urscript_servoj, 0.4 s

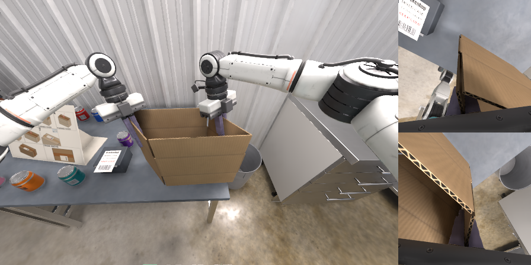R joints 96 10 -98 66 102 -104 13, 486 -93 988, -23 -21 -95, 67 -74 0, 3. L joints 76 42 -66 84 96 -106 86, 468 213 988, -24 -20 -95, 68 -74 -1, 3. Torso joints 395. Base. Head 0 46. Camera 151 0 1366, 70 0 -72, 0 -100 0
servoj([1.6775, 0.1707, -1.7036, 1.1466, 1.7870, -1.8148, 0.2313]) # right
rq_move(248) # right
servoj([1.3253, 0.7261, -1.1467, 1.4684, 1.6803, -1.8536, 1.5047]) # left
rq_move(249) # left
set_torso([0.395])
set_base([0.000, 0.000, 0.0000])
set_head([-0.0011, 0.7977])

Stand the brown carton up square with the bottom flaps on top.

servoj([1.6389, 0.2244, -1.6954, 1.1045, 1.8619, -1.7588, 0.6285]) # right
rq_move(246) # right
servoj([1.4551, 0.6301, -1.3810, 1.3571, 1.7196, -1.8480, 1.0199]) # left
rq_move(248) # left
